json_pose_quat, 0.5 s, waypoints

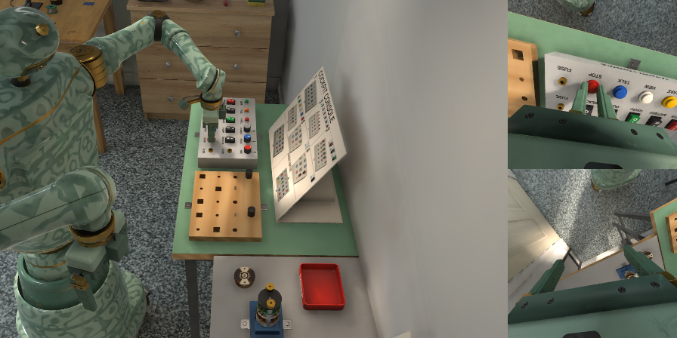R 424 -308 259, 0 0 -100, 0 100 0, 110. L 381 385 43, 0 1 -100, -28 96 1, 18. Base. Camera 763 -707 969, -15 72 -68, 96 26 5
{"right": {"position": [0.424, -0.308, 0.259], "rotation": [0.000, 0.000, -1.000, 0.000], "gripper": 0.110}, "left": {"position": [0.381, 0.385, 0.043], "rotation": [0.001, 0.141, -0.990, -0.006], "gripper": 0.018}, "base": [0.000, 0.000, 0.000]}

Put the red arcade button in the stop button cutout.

{"left": {"position": [0.380, 0.385, 0.030], "rotation": [0.005, 0.141, -0.990, -0.006], "gripper": 0.000}}
